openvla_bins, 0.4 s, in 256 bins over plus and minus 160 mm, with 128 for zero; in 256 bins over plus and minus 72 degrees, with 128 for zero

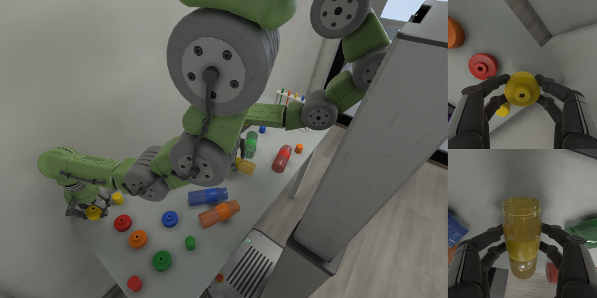R 48 59 953, 14 77 62, 42 -61 67, 49, tips 18 -32 146, 18 33 146, -18 34 146, -18 -33 146. L -449 217 765, -3 72 69, -99 5 -9, 39, tips 19 27 146, 18 -28 146, -18 -28 146, -18 28 146. Base. Camera 1507, 2 -73 -69

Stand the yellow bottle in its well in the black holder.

129 102 104 128 128 128 68 128 128 128 128 128 128 128 128 128 128 128 128 173 138 88 128 128 128 49 128 128 128 128 128 128 128 128 128 128 128 128 128 128 128
